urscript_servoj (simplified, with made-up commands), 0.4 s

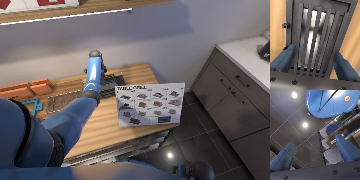R joints -1 -44 143 0 -99 1, 175 -213 930, 0 0 -100, 0 100 0, 94. L joints 18 43 56 0 -100 -78, 641 404 974, -1 0 -100, 86 51 -1, 88. Torso joints 763. Base. Camera 103 18 1679, 57 14 -81, 24 -97 0
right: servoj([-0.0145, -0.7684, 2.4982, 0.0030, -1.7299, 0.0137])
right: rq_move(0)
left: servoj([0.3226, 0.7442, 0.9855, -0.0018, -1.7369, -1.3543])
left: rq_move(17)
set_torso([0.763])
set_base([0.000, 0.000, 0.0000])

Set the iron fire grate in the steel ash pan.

right: servoj([-0.0102, -0.7700, 2.4979, 0.0033, -1.7279, 0.0095])
left: servoj([0.3223, 0.7369, 0.9274, -0.0018, -1.6672, -1.3543])
left: rq_move(43)
set_base([0.000, 0.000, 0.0003])
